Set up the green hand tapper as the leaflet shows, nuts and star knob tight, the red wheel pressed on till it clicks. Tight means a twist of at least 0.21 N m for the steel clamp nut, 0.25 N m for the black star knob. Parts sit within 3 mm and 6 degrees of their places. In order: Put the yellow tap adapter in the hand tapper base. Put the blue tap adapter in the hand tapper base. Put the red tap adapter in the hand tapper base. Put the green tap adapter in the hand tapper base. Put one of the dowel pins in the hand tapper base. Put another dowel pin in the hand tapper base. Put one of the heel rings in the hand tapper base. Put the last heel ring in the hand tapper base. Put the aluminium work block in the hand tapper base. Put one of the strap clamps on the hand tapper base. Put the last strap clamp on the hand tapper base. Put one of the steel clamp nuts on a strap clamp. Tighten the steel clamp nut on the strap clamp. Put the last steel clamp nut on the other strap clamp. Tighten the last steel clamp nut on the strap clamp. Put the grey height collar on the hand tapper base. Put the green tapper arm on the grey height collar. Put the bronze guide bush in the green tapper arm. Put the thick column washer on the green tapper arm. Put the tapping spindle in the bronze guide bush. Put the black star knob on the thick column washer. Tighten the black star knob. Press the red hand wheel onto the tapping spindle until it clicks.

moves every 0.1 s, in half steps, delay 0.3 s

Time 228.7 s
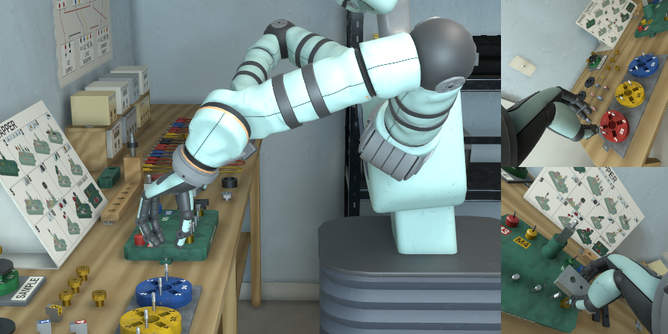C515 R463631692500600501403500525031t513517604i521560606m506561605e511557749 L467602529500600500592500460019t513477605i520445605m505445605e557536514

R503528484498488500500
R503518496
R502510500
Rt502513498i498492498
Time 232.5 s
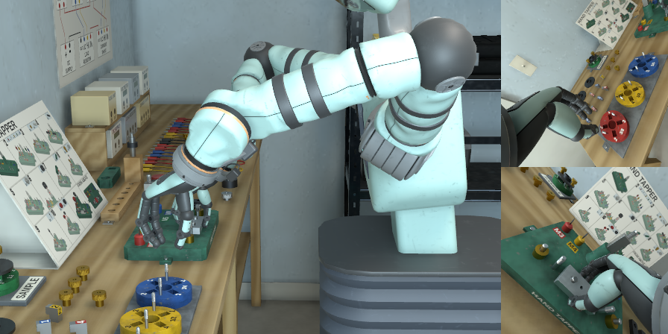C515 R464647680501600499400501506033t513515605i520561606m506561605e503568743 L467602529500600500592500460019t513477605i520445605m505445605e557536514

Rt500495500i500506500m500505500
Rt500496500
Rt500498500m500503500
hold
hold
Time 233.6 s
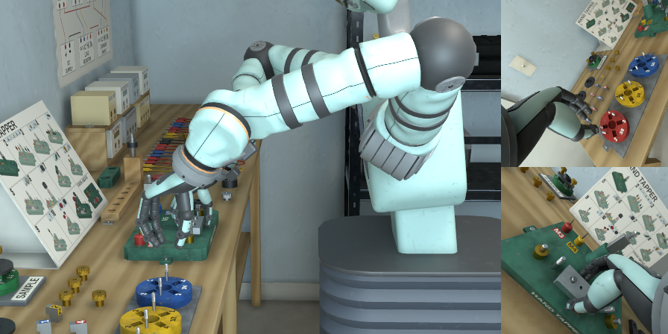C515 R464645680501600499400501506045t513510605i519568605m506568605e504567744 L467602529500600500592500460019t513477605i520445605m505445605e557536514

R500466533500466500500
R501472541500464502500e552476538
R499478547500464502500e555474535
R499484549500464500500
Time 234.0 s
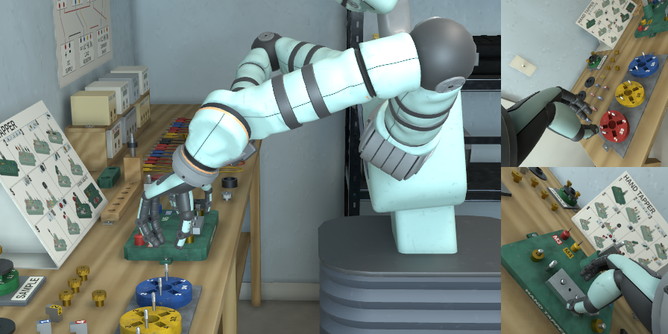C515 R463638683501600499401501488045t513510605i519568605m506568605e512561751 L467602529500600500592500460019t513477605i520445605m505445605e557536514

R501490549500462498500
R501492551500462500500
R499492551500462500500
R499494551500462500500
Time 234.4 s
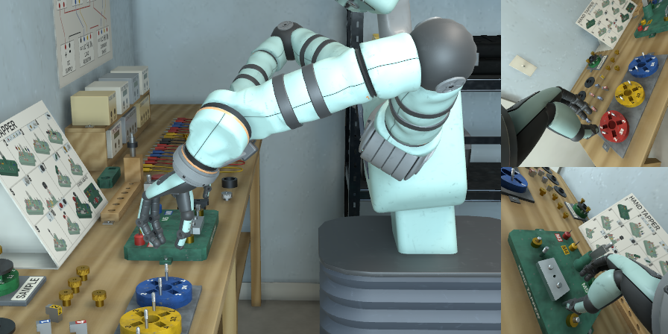C515 R463634693501600499408501461045t513510605i519568605m506568605e523556758 L467602529500600500592500460019t513477605i520445605m505445605e557536514

R499496551500464502500
R499498551502464502500
R499498551502462500500
R499498549500462500500
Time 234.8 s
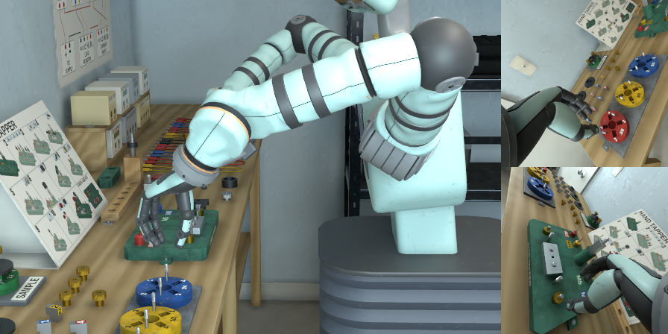C515 R462633704501600499423500437045t513510605i519568605m506568605e530554761 L467602529500600500592500460019t513477605i520445605m505445605e557536514

R501498547500462500500
R501500549500462500500
R499504549500462500500
R499508547500462500500
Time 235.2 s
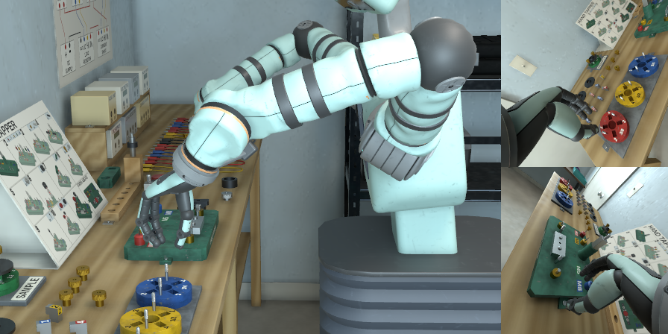C515 R461633715500600500444500417045t513510605i519568605m506568605e533560763 L467602529500600500592500460019t513477605i520445605m505445605e557536514

R500512545500462500500
R499520540500464500500
R500524533502468500500e477536494
R502524523502474500500e483538495
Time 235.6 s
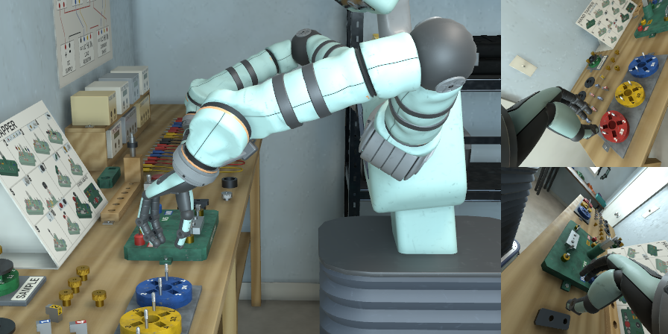C515 R460634726500600499470499404045t513510605i519568605m506568605e530565763 L467602529500600500592500460019t513477605i520445605m505445605e557536514

R502522513502480500500e485534495
R501518506502488500500e489528496
R502516502502494500500
R502506500
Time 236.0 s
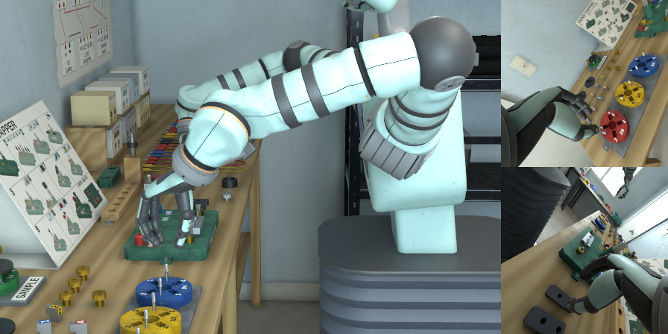C515 R460640733500600499493499400045t513510605i519568605m506568605e526572762 L467602530500600500592500460019t513477605i520445605m505445605e557536514

R502500500500500500500
hold
hold
hold
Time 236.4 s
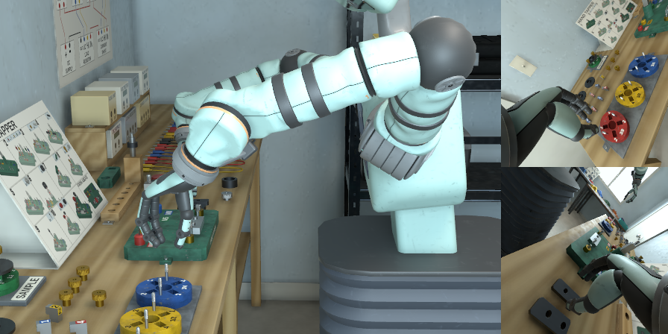C515 R460643733500600500498500400045t513510605i519568605m506568605e525575762 L467602529500600500592500460019t513477605i520445605m505445605e557536514

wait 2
R506506499t500506500i501495500m500495500
R508518499e502518500
R506526501i500495500m500495500e502528500
R506532501t500502499i500499500m500499500e502532500
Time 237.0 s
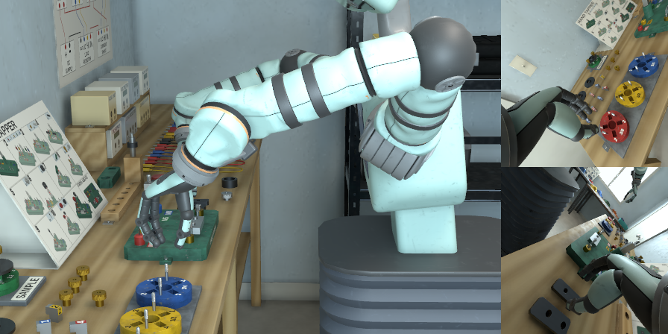C515 R460644733500600500498500400043t513511605i520567605m506567605e525575762 L467602529500600500592500460019t513477605i520445605m505445605e557536514

R504530499t500506499i499497500m500497500e500528498
R502520500t500502500i500497500m500498500e498522498
R502514500t500503500
R504512499t500499500i500499500
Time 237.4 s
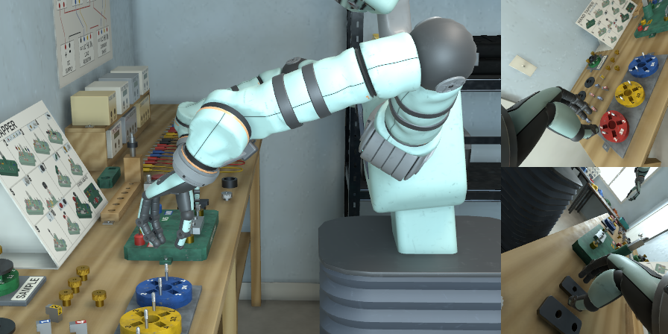C515 R461650733500600500498500400034t513516605i520563605m506563605e526580762 L467602529500600500592500460019t513477605i520445605m505445605e557536514

hold
hold
hold
hold
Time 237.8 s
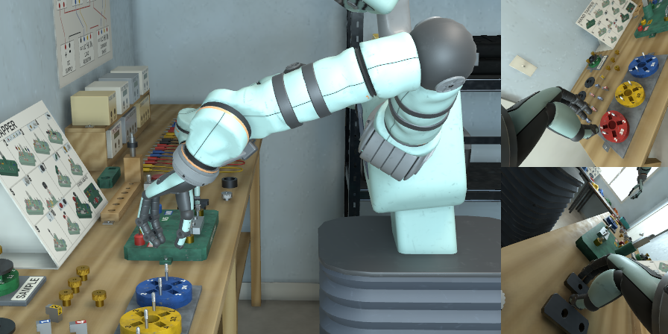C515 R461653733500600500498500400029t513518604i520560605m506561605e526583762 L467602529500600500592500460019t513477605i520445605m505445605e557536514

Ri501501500
hold
hold
Rt500504500i500495500m500495500
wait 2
Rt500504500i500494500m500495500
R502502502t500504500i500494500m499500500
Rt500499500i500494500
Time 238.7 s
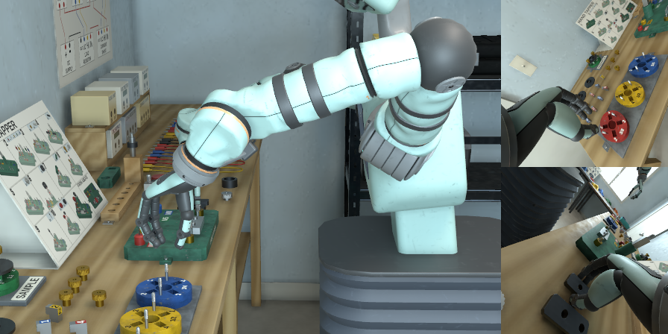C515 R461653733500600500498500400024t513521604i520558605m506557605e526583762 L467602529500600500592500460019t513477605i520445605m505445605e557536514

Rt500502499i499497499m500498499
Rt500507498i499495498m500495498
Rt501513497i499493498m500493498
Rt501514497i499493498m500493498
Ri499493498
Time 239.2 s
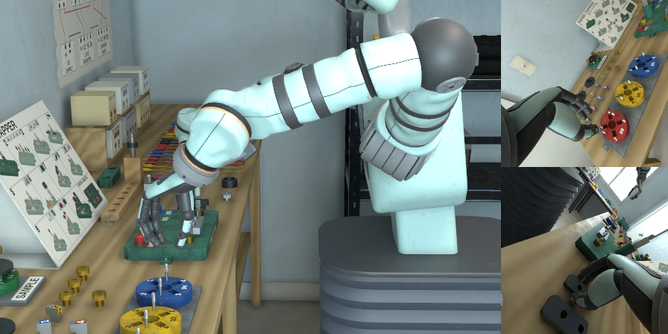C515 R461653733500600500498500400021t513522604i520555605m505555605e526584762 L467602529500600500592500460019t513477605i520445605m505445605e557536514

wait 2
R502490502
R504480503
R502470500500502500500
R502466498500508500500
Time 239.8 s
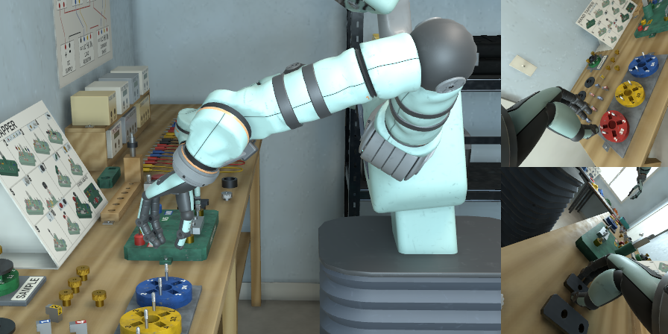C515 R461653733500600500498500400019t513523604i520555605m506555605e526583762 L467602529500600500592500460019t513477605i520445605m505445605e557536514

R504468491500516500500
R503472484500526498500
R502476478500532498500
R503478474498534498500
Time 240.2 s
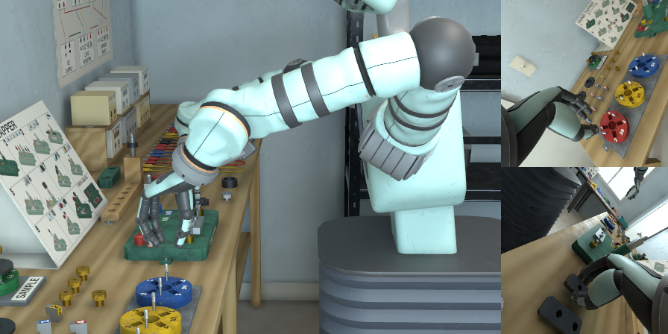C515 R461648733500600500493500400019t513523604i520555605m506555605e528579763 L467602530500600500592500460019t513477605i520445605m505445605e557536514

R503480472498536498500
R504480470501536496500
R505482471501536496500
R504484468500536498500
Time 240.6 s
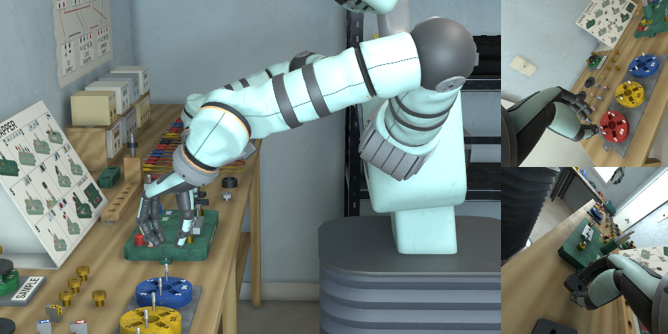C515 R461643728502600500469501405019t513523604i520555605m506555605e533575765 L467602529500600500592500460019t513476605i520445605m505445605e557536514

R504484468500534498500e502472498
R504484468500534498500e500474498
R504484468501536496500
R506486469501536496500
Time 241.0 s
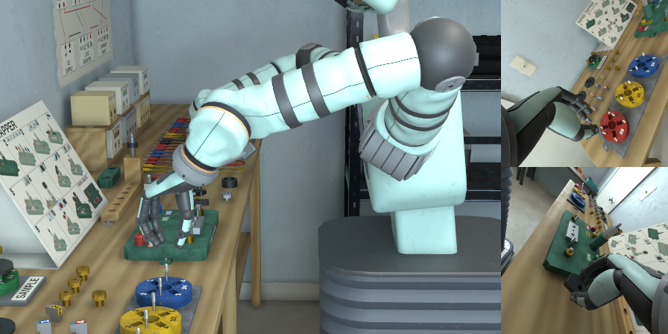C515 R462640721505600500443503418019t513523604i520555605m506555605e535569766 L467602529500600500592500460019t513477605i520445605m505445605e557536514

R504484468502536498500
R504486468503536496500
R504486468503536496500
R504488466503536496500
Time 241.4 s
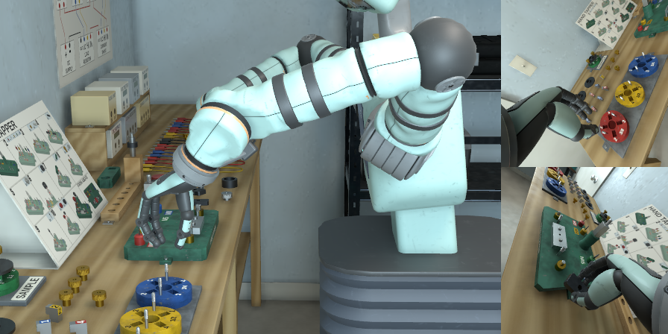C515 R463637714507600500423505436019t513523604i520555605m506555605e535565765 L467602529500600500592500460019t513477605i520445605m505445605e557536514

R504488466503536496500
R504488468503536496500
R504490468503536496500
R504492468503536496500
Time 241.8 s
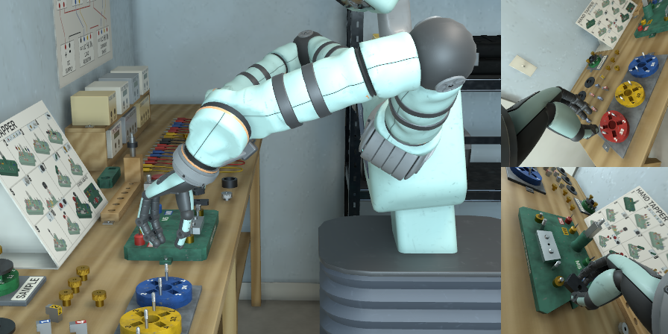C515 R463635707510600500409509460019t513523604i520555605m506555605e531564763 L467602529500600500592500460019t513477605i520445605m505445605e557536514

R504494468505534497500
R504496470504532499500
R504500476502526498500
R503502482502518498500
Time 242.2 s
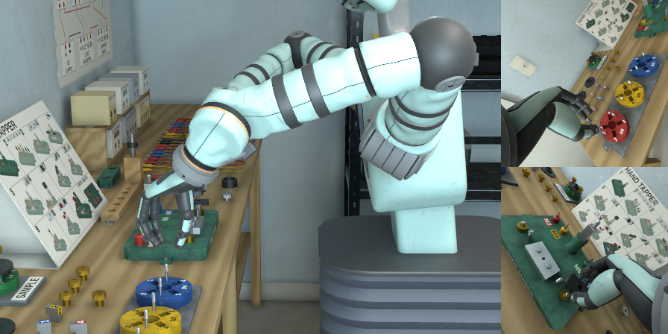C515 R464634699512599499402512486019t513523604i520555605m506555605e523564759 L467602529500600500592500460019t513477605i520445605m505445605e557536514

R504506491502512498500
R503510494
hold
hold
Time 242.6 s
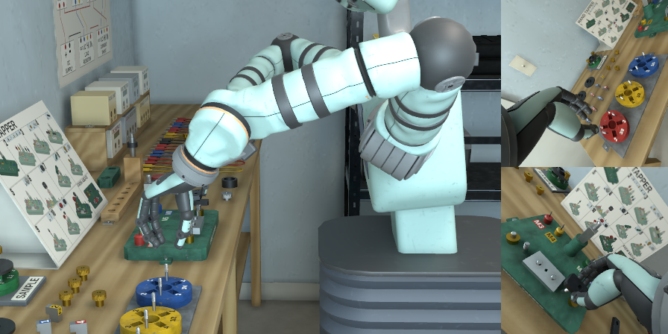C515 R464634694513599500401513504019t513523604i520555605m506555605e517565756 L467602529500600500592500460019t513477605i520445605m505445605e557536514

hold
hold
hold
hold
hold
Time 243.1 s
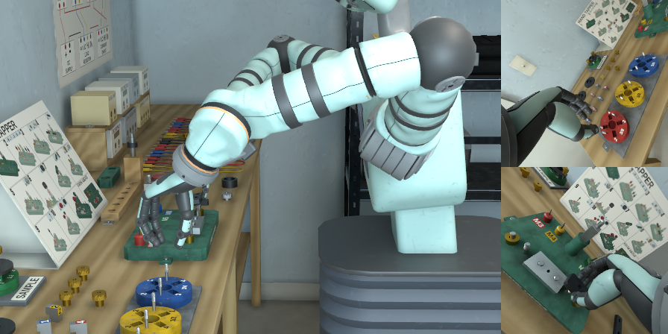C515 R464636694514599500401514506019t513523604i520555605m506555605e517566755 L467602529500600500592500460019t513477605i520445605m505445605e557536514

R502502500504500501500
R500508500510500500500
R500508500t502513497m499493497
R502504500
R506502501
R508500501
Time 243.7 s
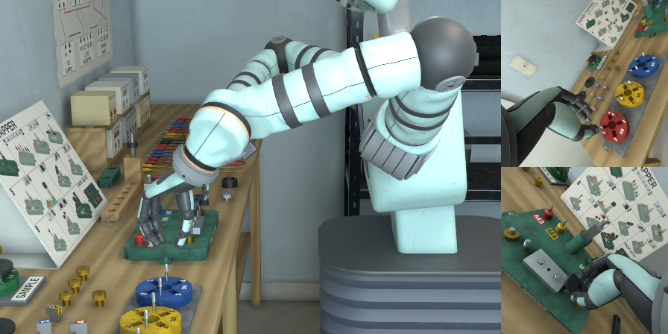C515 R464638694514599504401514506019t513523604i520555605m505555605e515567754 L467602529500600500592500460019t513477605i520445605m505445605e557536514

R508500501501500508500
R506500499501500516500
R506500499503500519500
R504498501501500516500
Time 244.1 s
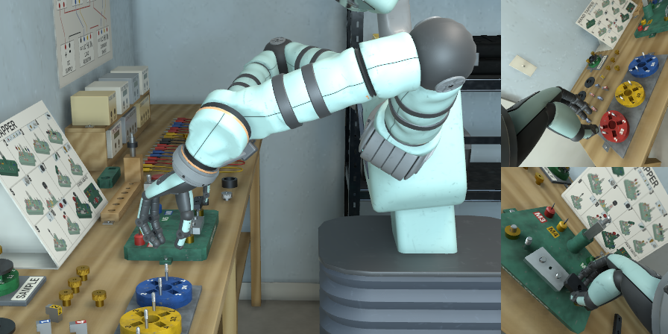C515 R465639694511599504401511506019t514523605i520555605m505554605e515567754 L467602529500600500592500460019t513477605i520445605m505445605e557536514

R504498501501500508500
hold
hold
hold
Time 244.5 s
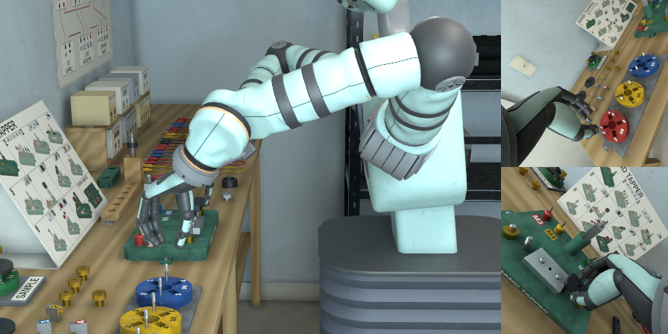C515 R465639694500600505400500506019t514523605i520555605m505554605e516569755 L467602529500600500592500460019t513477605i520445605m505445605e557536514

R502496502
hold
R502496500
Rt500513496i499494499
R502498500
R502504500
R504510501
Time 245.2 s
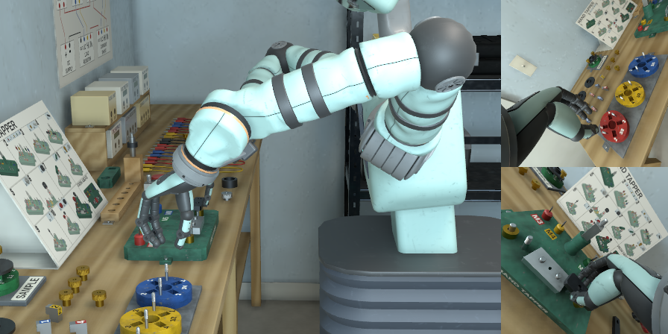C515 R465639694501600505400500506019t514523605i520555605m505554605e516569755 L467602529500600500592500460019t513477605i520445605m505445605e557536514

R504512501e494502497
R502510500500500502500
R502508500
R502506502
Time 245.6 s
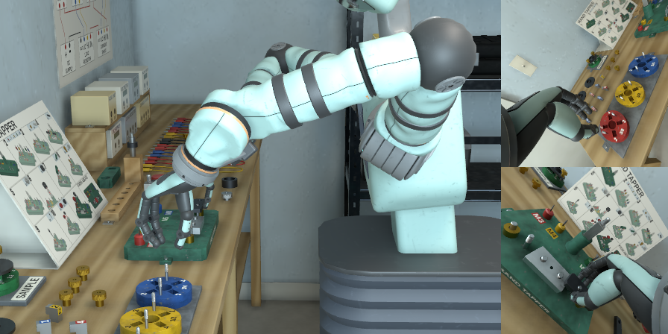C515 R465641694501600505400500506019t514523604i520555606m505554605e515570755 L467602529500600500592500460019t513477605i520445605m505445605e557536514

hold
hold
Rt500509497i499495498m500495498
Rt500503499i500498499m500498499
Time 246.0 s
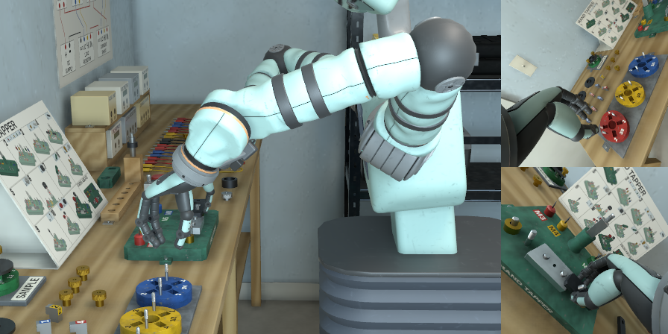C515 R465643694500600505400500506019t513523604i520555606m505555605e515571755 L467602529500600500592500460019t513477605i520445605m505445605e557536514

Rt500499500i500501500m500501500
R504498501t500499500i500502500
Rt500499500i500502500m500502500
Rt500498500i500503500m500502500
Rt500495500i500507500m500506500
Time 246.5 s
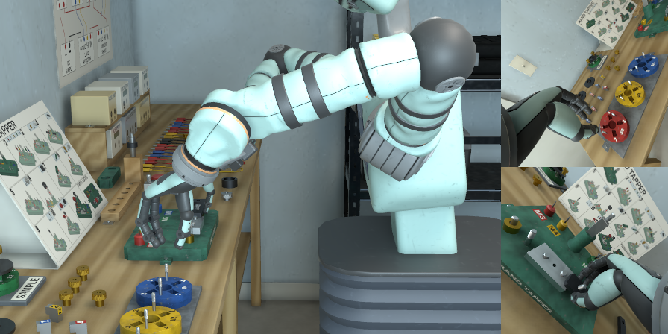C515 R465643694500600505400500506022t513521604i520556606m505556605e515571755 L467602529500600500592500460019t513477605i520445605m505445605e557536514

Ri500506500
Rt500497500i500504500
Ri500501500
hold
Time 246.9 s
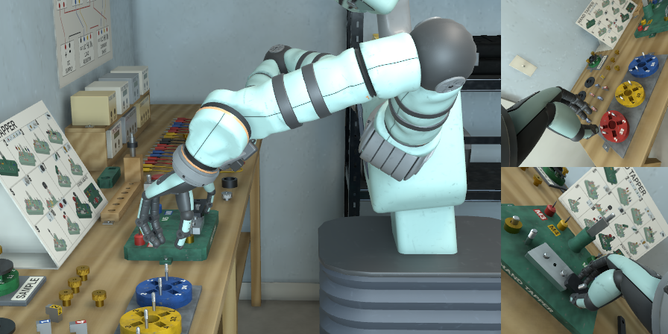C515 R465643694500600505400500506029t513518604i520561606m505560605e515571755 L467602529500600500592500460019t513477605i520445605m505445605e557536514

Ri500499500
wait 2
R502484500
R502472502500502500500
R501472506500508500500
R501476514500516500500
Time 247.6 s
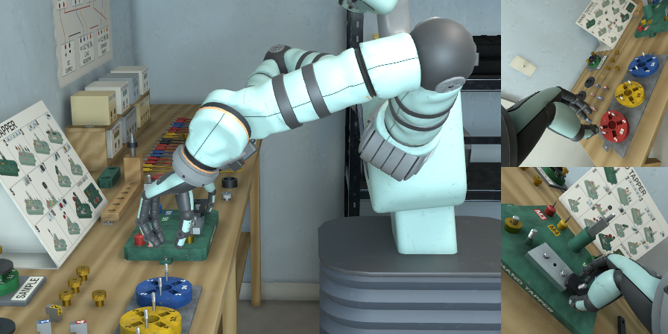C515 R465643694500600505400500506033t513516604i520562606m505562605e515571755 L467602529500600500592500460019t513477605i520445605m505445605e557536514

R501478527500526502500
R499482536500532502500
R499486540500534502500
R500488545498534502500
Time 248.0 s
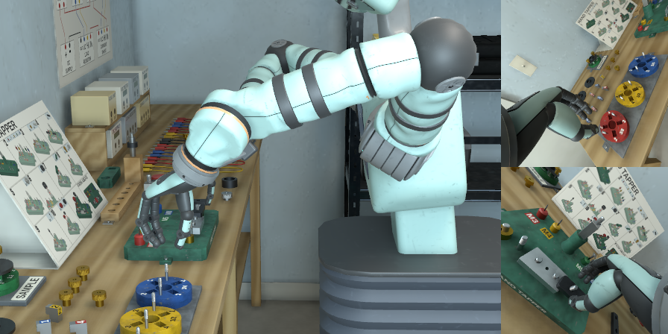C515 R465637696500600505401499515033t513516604i520562606m505562605e517567756 L467602529500600500592500460019t513477605i520445605m505445605e557536514

R499490547498536502500
R500490545500536502500
R500492545500536502500
R500494545500534500500
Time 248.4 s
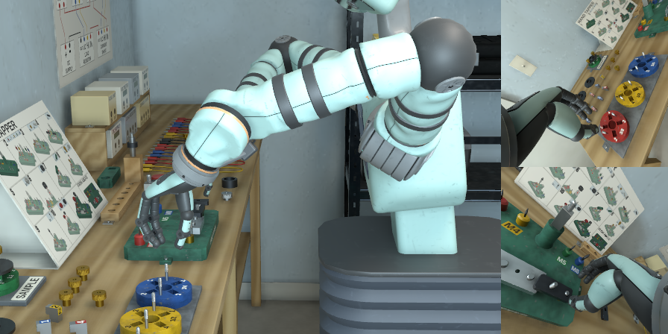C515 R464635705500600503409499541033t513516604i520562606m505562605e519565757 L467602529500600500592500460019t513476605i520445605m505445605e557536514

R500494545500534500500
R500494545500536502500
R499496547500536502500
R499496547500534500500
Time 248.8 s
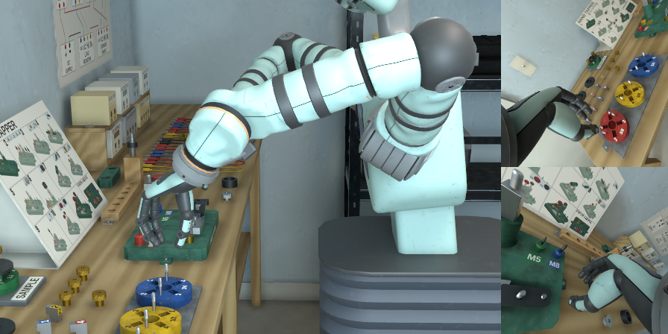C515 R463634715500600502423499564033t513516604i520562606m505562605e521564758 L467602529500600500592500460019t513477605i520445605m505445605e557536514

R500496545500534500500
R498498544500536500500
R498500544500536500500
R500502545500534502500
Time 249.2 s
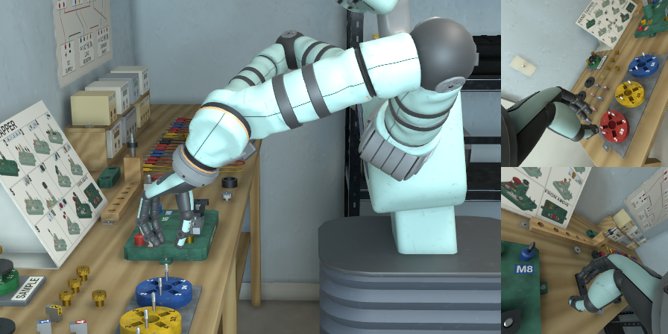C515 R463633726500600501444499583033t513516604i520562606m505562605e522563759 L467602529500600500592500460019t513477605i520445605m505445605e557536514

R500508545500534502500
R500512543500536500500
R499518536500534500500e483504491
R501522529500530500500e483506491
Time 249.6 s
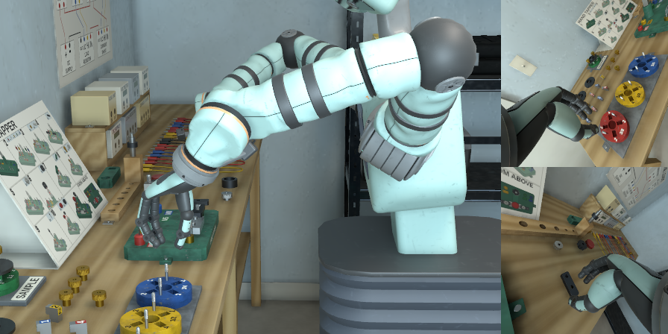C515 R462634735500600500468499595033t513516604i520562606m505562605e522563759 L467602529500600500592500460019t513477605i520445605m505445605e557536514

R501520518500524500500e483510491
R502518511500518500500
R503516507500512502500
R502514502
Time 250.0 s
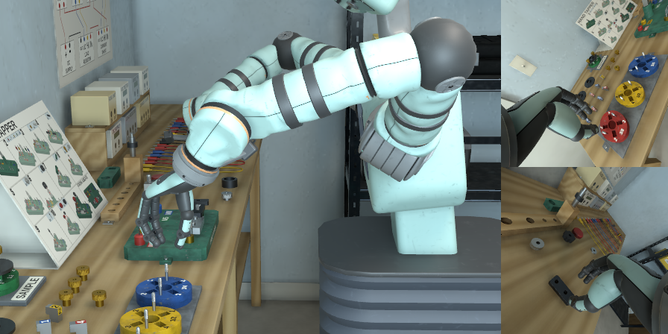C515 R461639743500600500493500600033t513516604i520562606m505562605e519564757 L467602529500600500592500460019t513477605i520445605m505445605e557536514

R502506500500502500500
R502500500
hold
hold
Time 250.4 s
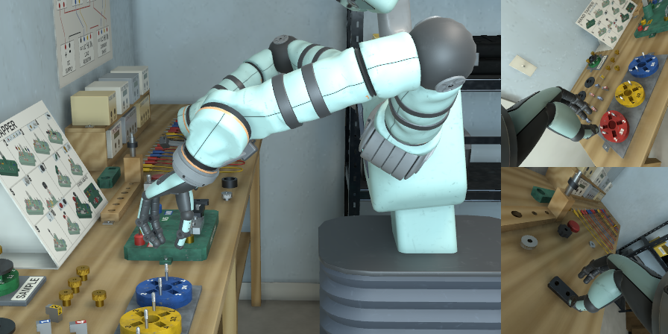C515 R461643744500600500500500600033t513516604i520562606m505562605e518566756 L467602529500600500592500460019t513477605i520445605m505445605e557536514

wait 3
R502508502t500499500i500502500m501501500
R502518502500498500500
R502526500
R500532500500498502500
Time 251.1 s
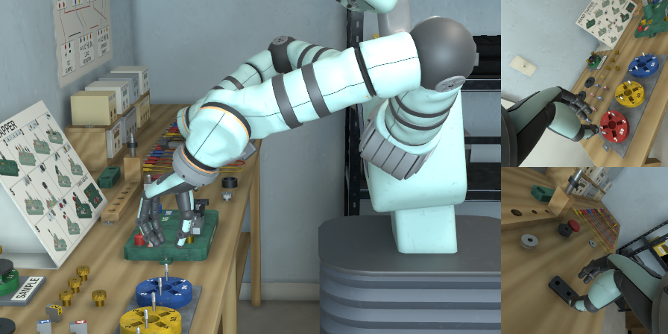C515 R461643744500600500501500600033t513516604i520562606m505562605e517567756 L467602529500600500592500460019t513477605i520445605m505445605e557536514

R500528500
R502520500
R504514501
R502510500
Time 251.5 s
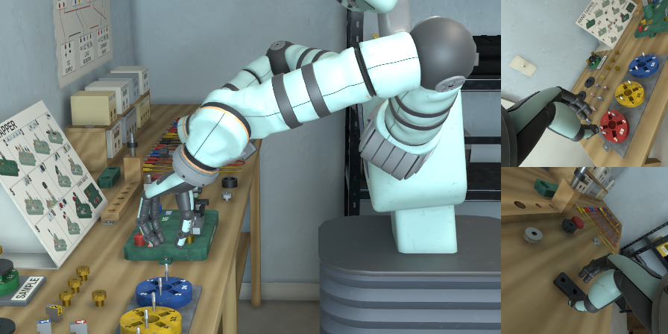C515 R461650744500600500499500600035t513516604i520564606m506563605e516570755 L467602529500600500592500460019t513477605i520445605m505445605e557536514

hold
R502502500500500500500
R502502500
Rm499501500
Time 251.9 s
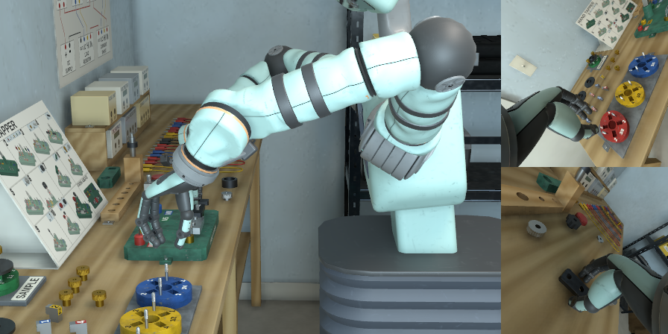C515 R461653744500600500499500600035t513516604i520564605m506563605e515572755 L467602529500600500592500460019t513477605i520445605m505445605e557536514

Rt500499500
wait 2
Rt500504500i500494500m500496500
hold
Rm500495500
Rt500504500i500493499m500495500
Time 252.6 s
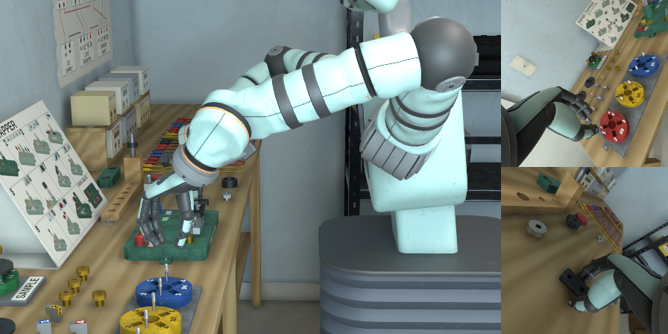C515 R461653744500600500499500600035t513516604i520564606m505564605e515572755 L467602529500600500592500460019t513477605i520445605m505445605e557536514

Rm500496500
Rt500503500i499493499m501495500
Rt500503500i499495500m501495500
Rt500503500m500501500
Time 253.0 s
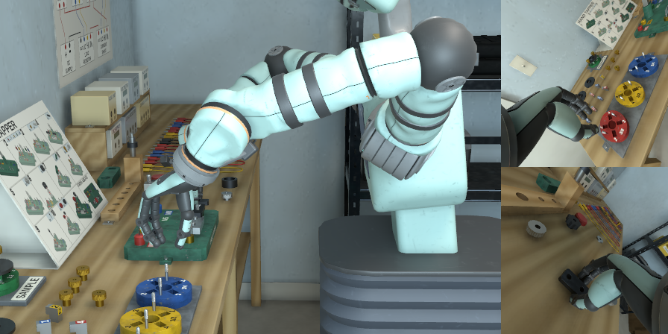C515 R461653744500600500499500600025t513520604i521559605m505557605e515572755 L467602529500600500592500460019t513477605i520445605m505445605e557536514

Rt501500500i500501500m499500500
Rt501504499i500500499m500498499
Rt501509498i500497499m500495499
Rt501510498i499496499
Rm500496499
Rt501510497i499496499m500495498
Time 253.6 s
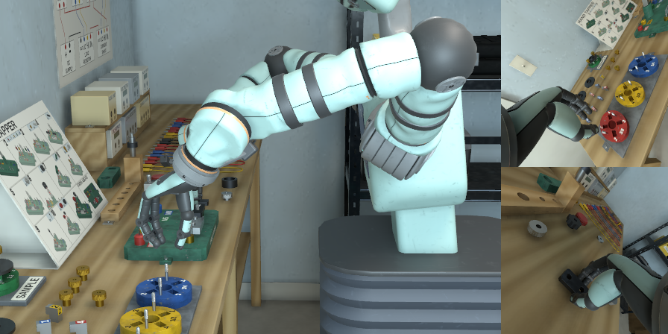C515 R461653744500600500499500600021t513521604i520556605m505555605e515572755 L467602529500600500592500460019t513477605i520445605m505445605e557536514

Ri500495499
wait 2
R502490502
R502478502
R502466500500498500500
R503460496500492500500
